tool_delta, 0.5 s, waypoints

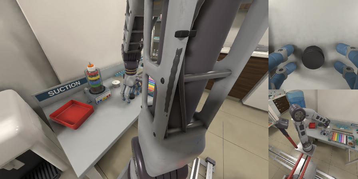R -17 343 432, 0 100 1, -59 1 -81, 74, tips 18 -42 147, 18 48 147, -18 47 147, -18 -42 147. Base. Camera 358, 0 57 82, 100 0 0

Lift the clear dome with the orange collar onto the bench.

R431545327500500556508t500492500i500501500m500503500r500492500 B500500500
